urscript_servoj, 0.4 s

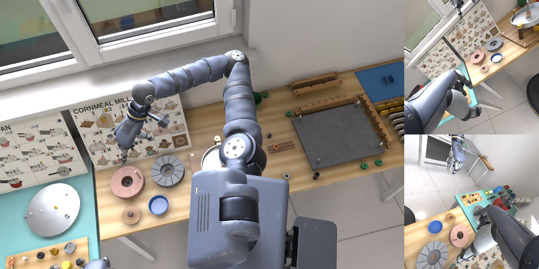R joints 65 80 -51 125 102 -68 -12, 420 -261 332, 0 0 -100, 57 82 0, 72, tips 15 -12 123, 16 106 124, 6 44 74, -10 40 66, -21 39 60. L joints 68 58 -72 127 79 -59 2, 424 118 239, 0 0 -100, -43 90 0, 31, tips 15 -15 124, 15 -78 125, 6 -44 75, -10 -40 66, -21 -39 60. Torso joints 749. Base. Camera 32 157 1307, 17 -45 -88, -98 -19 -9
servoj([1.1366, 1.4031, -0.8948, 2.1739, 1.7874, -1.1794, -0.2143]) # right
rq_move(64) # right
set_thumb([0.015, -0.012, 0.123]) # right
set_index([0.016, 0.106, 0.124]) # right
set_middle([0.006, 0.044, 0.074]) # right
set_ring([-0.010, 0.040, 0.066]) # right
set_little([-0.021, 0.039, 0.060]) # right
servoj([1.1889, 1.0066, -1.2529, 2.2093, 1.3816, -1.0373, 0.0346]) # left
rq_move(173) # left
set_thumb([0.015, -0.015, 0.124]) # left
set_index([0.015, -0.078, 0.125]) # left
set_middle([0.006, -0.044, 0.075]) # left
set_ring([-0.010, -0.040, 0.066]) # left
set_little([-0.021, -0.039, 0.060]) # left
set_torso([0.749])
set_base([0.000, 0.000, 0.0000])

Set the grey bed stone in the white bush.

servoj([1.1356, 1.4064, -0.8949, 2.1794, 1.7829, -1.1765, -0.2051]) # right
set_little([-0.021, 0.039, 0.059]) # right
servoj([1.1891, 1.0077, -1.2528, 2.2111, 1.3808, -1.0370, 0.0352]) # left
set_thumb([0.014, -0.015, 0.124]) # left
set_index([0.015, -0.079, 0.125]) # left
set_middle([0.006, -0.044, 0.074]) # left
set_ring([-0.010, -0.041, 0.066]) # left
set_little([-0.020, -0.039, 0.060]) # left
set_base([0.000, 0.000, -0.2457])
